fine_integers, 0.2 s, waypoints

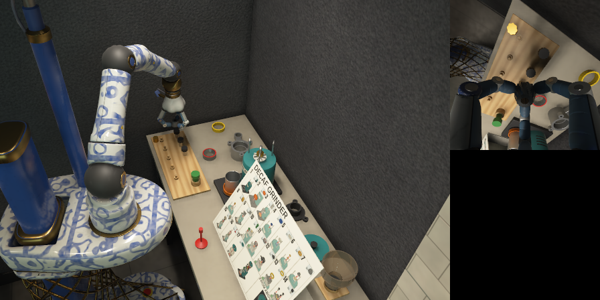R 231 488 935, 1 1 -100, 96 29 1, 31, tips 0 -25 132, 21 12 132, -19 11 132. Base. Camera 330 -799 1957, 6 74 -67, 100 -6 2
23141,48825,93517,18669,25249,125,3092,0,-2461,13206,2071,1165,13182,-1910,1097,13175,0,0,0

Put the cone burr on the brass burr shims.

26300,46484,97387,18662,25207,27,1627,0,-1794,12893,1052,612,12595,-952,521,12607,-2,17,0
